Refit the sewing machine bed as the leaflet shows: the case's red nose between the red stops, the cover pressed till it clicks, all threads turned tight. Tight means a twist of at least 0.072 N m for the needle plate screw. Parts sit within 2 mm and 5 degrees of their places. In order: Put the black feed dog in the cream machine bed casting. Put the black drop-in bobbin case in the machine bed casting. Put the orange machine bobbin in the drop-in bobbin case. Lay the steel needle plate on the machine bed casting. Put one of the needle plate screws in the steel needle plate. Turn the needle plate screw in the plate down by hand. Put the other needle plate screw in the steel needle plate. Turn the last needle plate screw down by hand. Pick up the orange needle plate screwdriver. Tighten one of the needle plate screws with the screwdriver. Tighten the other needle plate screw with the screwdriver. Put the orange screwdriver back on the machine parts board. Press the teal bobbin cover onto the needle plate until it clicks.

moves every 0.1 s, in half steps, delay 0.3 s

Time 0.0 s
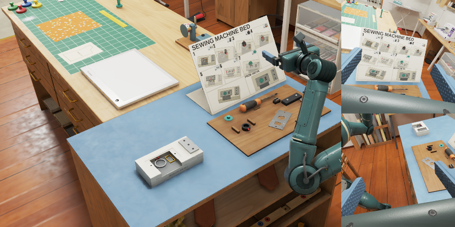C537 R691690593418532452448496585110e777720579 L578674553469516594594494532110e577725460

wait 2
B500502501
B501505503
B502508504
B502510506
B502513507
B502515508
B503517509
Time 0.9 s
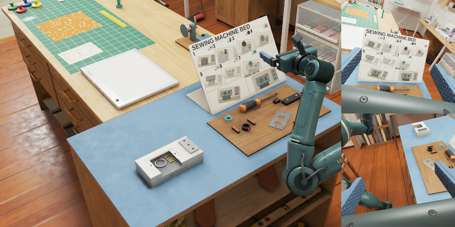C537 R688690593419532451447496585110e774720580 L575674552468516593594494533110e576725459

B504519511
B504522512
B504524513
B504526514
B505528516
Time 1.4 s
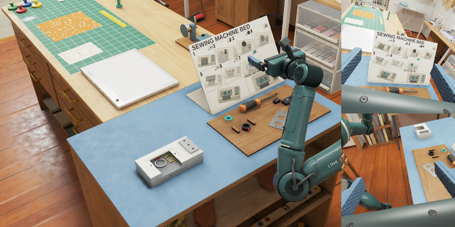C537 R675690591421532448444496583110e763720581 L564674546465516592593494536110e568725454

B505530517
B505531517
B505533518
B506534519
B506536520
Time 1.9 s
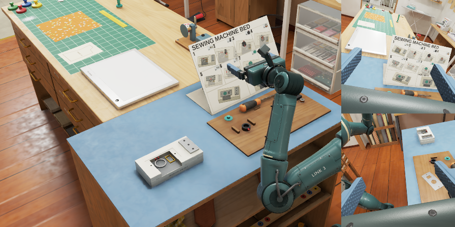C537 R654690588424532444440496580110e744720582 L546674537460516590591494541110e556725445

B506537520
B506538521
B506539522
B507540522
B507541522
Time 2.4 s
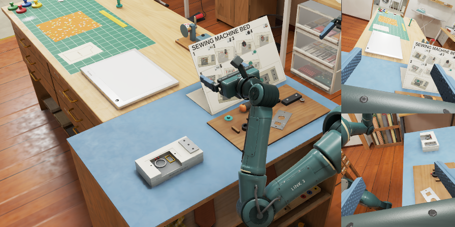C537 R628690581428532439434496575110e718720582 L524674523454516587588494548110e541725433

B507542523
B506542524
B507542523
B507542523
B507542523
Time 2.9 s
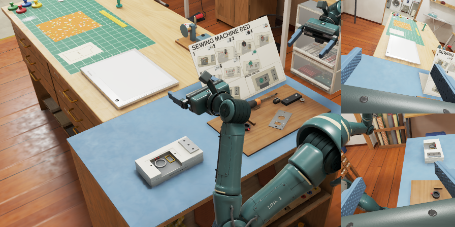C537 R599690572433532433428496570110e689720580 L500674505447516583583494555110e524725417

B506542523
B507542523
B507541523
B507540522
B506539522
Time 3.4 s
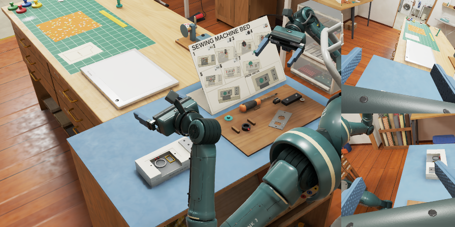C537 R570690560439532427423496563110e658720576 L476674485440516578579494562110e508725399

B506538521
B506537521
B506536520
B506535519
B505534518
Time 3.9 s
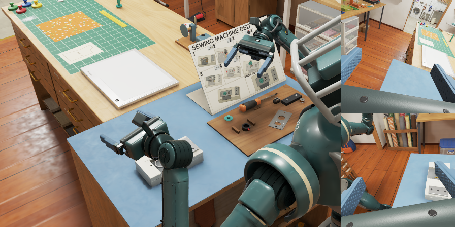C537 R543690546445532423418496557110e630720569 L456674464434516573573494568110e494725380

B505532517
B505530517
B505528516
B505526514
B504524513
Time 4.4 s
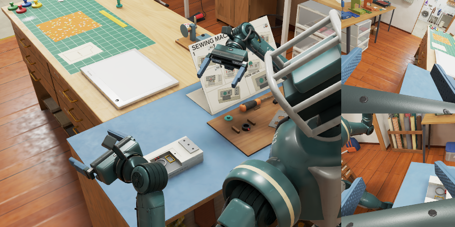C537 R521690533450532419414496551110e606720561 L440674445429516569569494572110e484725364

B504522512
B503519511
B503517510
B502515508
B502513507
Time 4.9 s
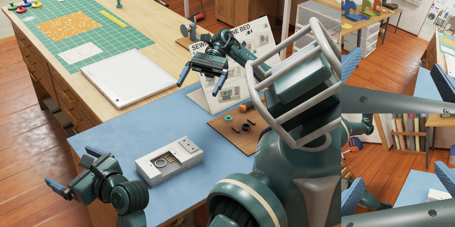C537 R506690522454532417412496547110e588720555 L429674430426516565565494576110e476725351

B502510506
B502508504
B501505503
hold
hold
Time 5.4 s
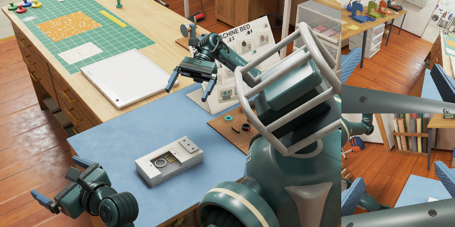C537 R498690516457532416411496544110e579720550 L424674422424516563563494577110e473725344

hold
hold
hold
R503502503504502499462
R505504506510504497500
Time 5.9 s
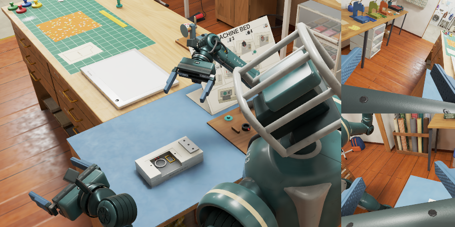C537 R497690515457532415410496544110e577720550 L423674421424516563563494578110e472725342

R510506510521506494500
R514508514528508490500
R522512521540514489500
R526516526550518486500
R529518530554522485500
R529518530554524485500
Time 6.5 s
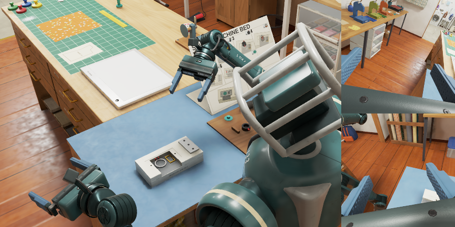C537 R499691517455544422412494547080e579716552 L423674421424516563563494578110e472725342

R531520532554526485500
R532520533553528486500
R534522537551530487500e535456508
R537524540550532488500e542456507
R542526543548536492500e544464503
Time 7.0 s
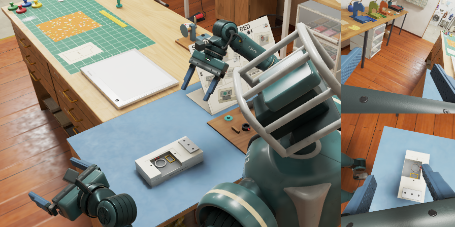C537 R506696525452579461421480558072e587704556 L423674421424516563563494578110e472725342

R546528548545540495500e552466502
R556536557536546497500e560476498
R568542569526552500500
R575548578508556504500
R580552584496560508500
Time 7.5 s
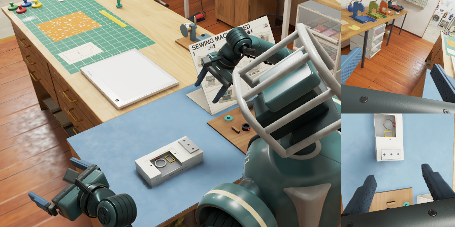C537 R516702536455588514438458566072e598694557 L423674421424516563563494578110e472725342

R580552584492560512500
R581550581492558512500
R579550580493558513500
R578550581493558516500
R578548581494558518500
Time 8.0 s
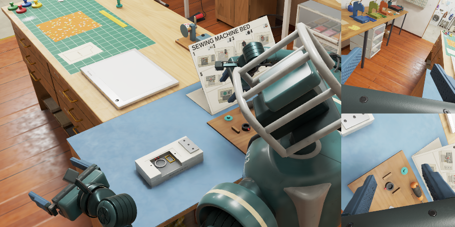C537 R536715556467585541480451585072e621696554 L423674421424516563563494578110e472725342

R579550583495558517500
R580550584495558517500
R582552586494556518500
R582552583483552517500
R581550581470548511500
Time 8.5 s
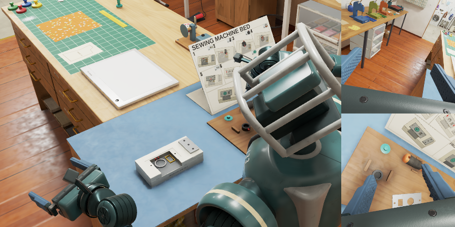C537 R557728577479584550532458585072e642695543 L423674421424516563563494578110e472725342

R574548576461544506500
R568548571454538501500
R558546563453532499500
R549542555455526498500
R538540541461520496500
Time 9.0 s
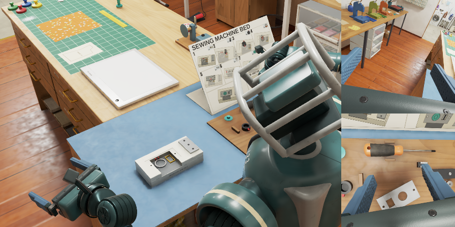C537 R578741599492592539572478566072e647693539 L423674421424516563563494578110e472725342

R527538527469514494500
R514534514482506497500
R504526505493502498500
hold
R500504500
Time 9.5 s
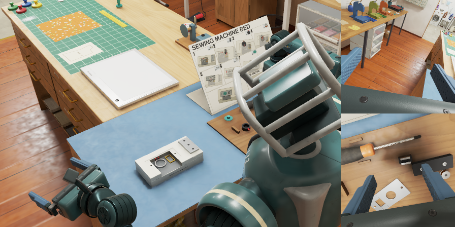C537 R590753612499600503585499552072e633701548 L423674421424516563563494578110e472725342

hold
hold
R506508501500500500466
R510518502
R512528503
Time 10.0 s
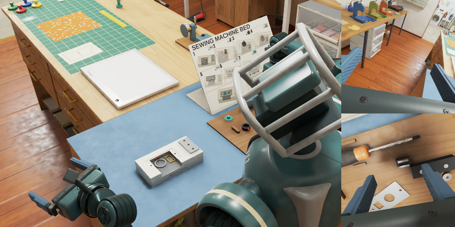C537 R590756613500600500586500552072e631702549 L423674421424516563563494578110e472725342

R511530504
R508526504
R503520500
R500512500
hold
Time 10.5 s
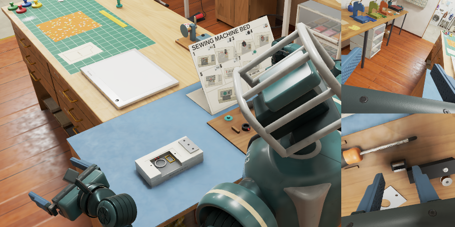C537 R593762613500600500586500551040e631703549 L423674421424516563563494578110e472725342

hold
hold
R500502500500500500492
R500506500
R502510499
R502512499
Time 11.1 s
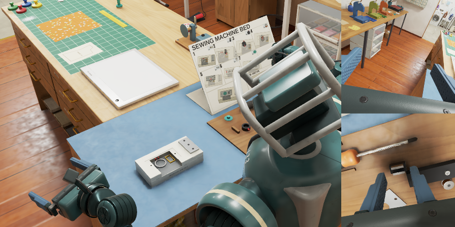C537 R593764613500600500586500551038e631703549 L423674421424516563563494578110e472725342

R500512500
R497510500
R499510498
R500512500
R500512500
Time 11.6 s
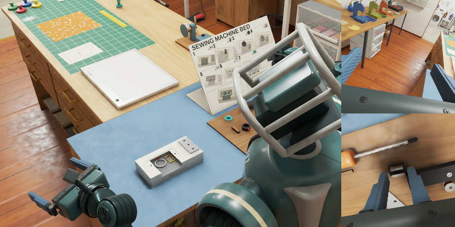C537 R593766613500600500586500551030e631704549 L423674421424516563563494578110e472725342

R500512500
R500512500
R500512500
R500508500
R500500500
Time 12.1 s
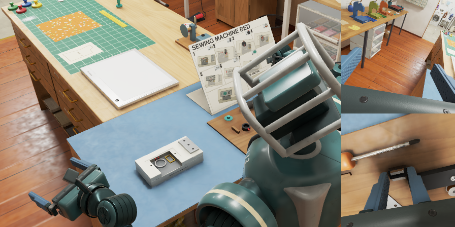C537 R593769613500600500586500551030e631705549 L423674421424516563563494578110e472725342

hold
hold
hold
hold
hold
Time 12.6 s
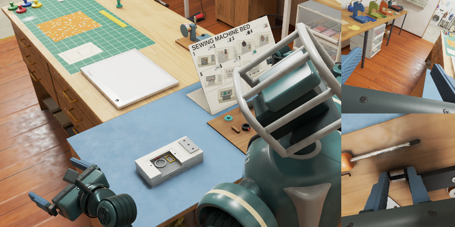C537 R593770613500600500586500552030e631705549 L423674421424516563563494578110e472725342

R500500500500500500470
hold
hold
hold
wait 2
R500492500
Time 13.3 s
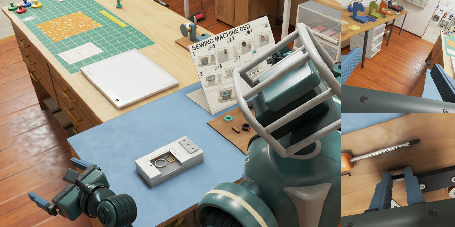C537 R593770613500600500586500551020e631705549 L423674421424516563563494578110e472725342

R500480500502500499500
R498462501514496499500
R495450497528492500500
R478446482541488500500
R453448463550482501500
R429462447551476503500
R415474435547470504500
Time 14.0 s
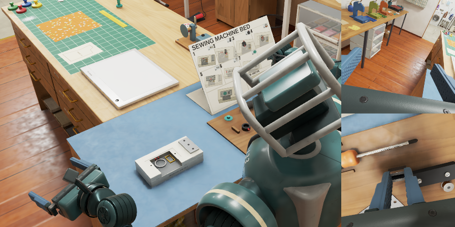C537 R593763613500599510584494554020e636701546 L423674421424516563563494578110e472725342

R404486425538466503500
R399492422528462500500
R396496422516458497500
R393496421508456494500
R393498421502454490500
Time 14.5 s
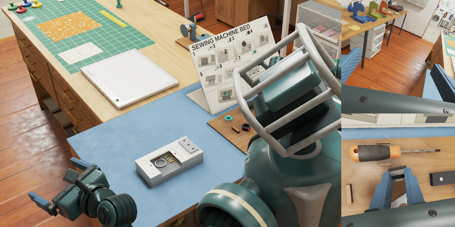C537 R574754599491586550571471564020e646694540 L423674421424516563563494578110e472725342

R393498421500452490500
R395498420501452492500e431538532
R395496420504452492500
R395496420505452493500
R394498419505452493500
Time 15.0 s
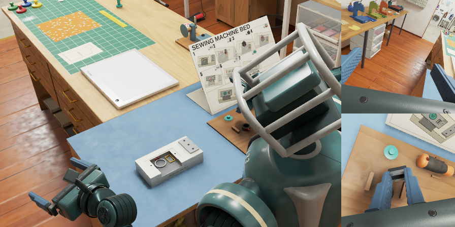C537 R547753578475583549539462584020e636703546 L423674421424516563563494578110e472725342

R395498420505454493500
R393498421502454493500
R395498423494456487500e385514510
R397498423488460479500
R403500427482466468500
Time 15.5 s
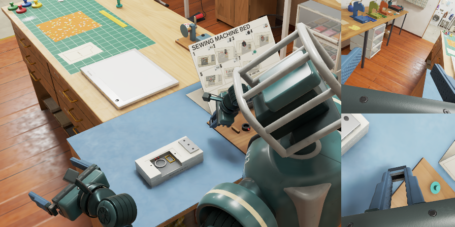C537 R519752557462584539498457590020e613713553 L423674421424516563563494578110e472725342

R409504432477470459500
R421506440478476456500
R433508449480480459500
R452516462484486464500
R468524477487492472500
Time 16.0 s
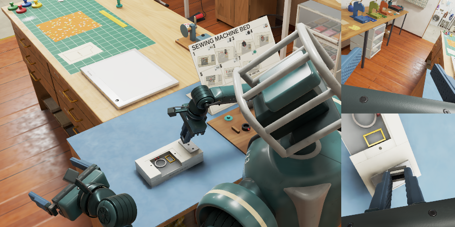C537 R493753538473595516459474587020e579714552 L423674421424516563563494578110e472725342

R484526490492496483500
R496522498
R501514502
hold
hold
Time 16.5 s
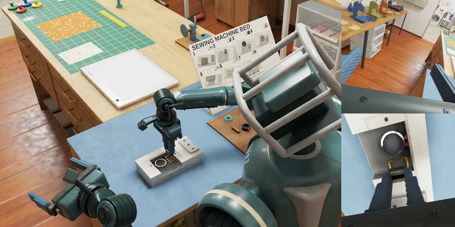C537 R482757529501600501445500584020e555712542 L423674421424517563563494578110e472725342

hold
R500502500
R498506501
R498510501
R498510501
R500512500
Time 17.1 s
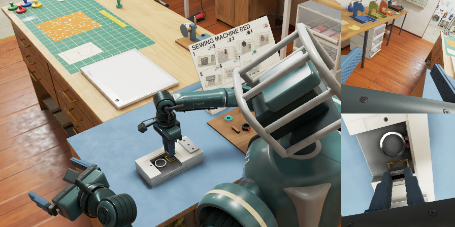C537 R482759529501600501445500584020e555713542 L423674421424516563563494578110e472725342

R500512500
R500512500
R500512500
R500512500
R500510500
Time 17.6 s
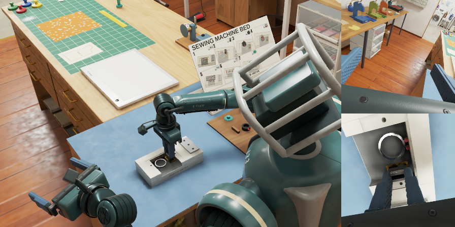C537 R482762529501600501445500584020e555714542 L423674421424516563563494578110e472725342

R500508500
hold
hold
R500500500
hold
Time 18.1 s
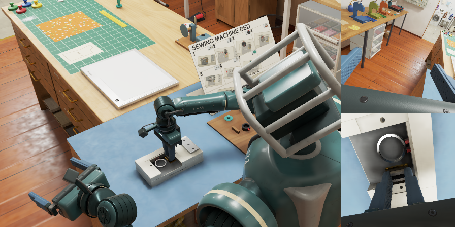C537 R482764529501600501445500584020e555715541 L423674421424516563563494578110e472725342

hold
hold
hold
hold
R500500500500500500510
R500500500500500500505
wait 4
R500488500
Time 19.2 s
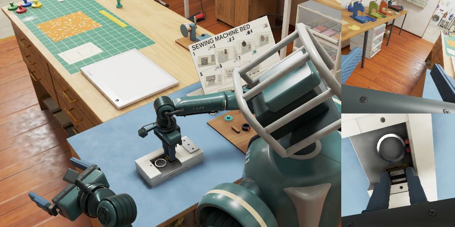C537 R482764529501600501445500584025e555715541 L423674421424516563563494578110e472725342

R501476502501498502500
R509466508507494515500
R523464512514490527500
R543468525522482537500
R562476535527476537522
R578484546531468529500
R588490550532462518500
